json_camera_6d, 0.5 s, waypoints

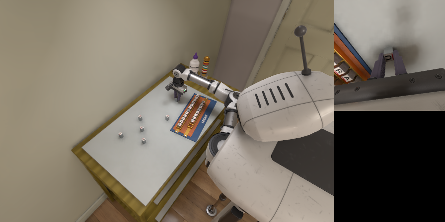R 71 -93 1290, -1 65 76, -76 -50 41, 19. Base. Camera 967, 1 -65 -76
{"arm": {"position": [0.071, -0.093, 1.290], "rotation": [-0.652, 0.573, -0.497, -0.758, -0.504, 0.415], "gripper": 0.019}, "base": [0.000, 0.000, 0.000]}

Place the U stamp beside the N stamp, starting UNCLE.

{"arm": {"position": [0.078, -0.110, 1.238], "rotation": [-0.833, 0.417, -0.364, -0.553, -0.640, 0.533], "gripper": 0.000}, "base": [0.000, 0.000, 0.000]}
